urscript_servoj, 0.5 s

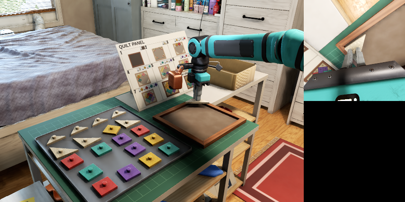R joints 6 14 88 0 78 -78, 793 -82 907, 0 0 -100, -95 32 0, 13. Camera 92 699 1411, 71 -54 -45, -61 -79 -1
servoj([0.1126, 0.2449, 1.5377, 0.0034, 1.3580, -1.3543])
rq_move(226)

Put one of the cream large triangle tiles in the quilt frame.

servoj([0.1140, 0.2511, 1.5615, 0.0035, 1.3285, -1.3577])
rq_move(232)
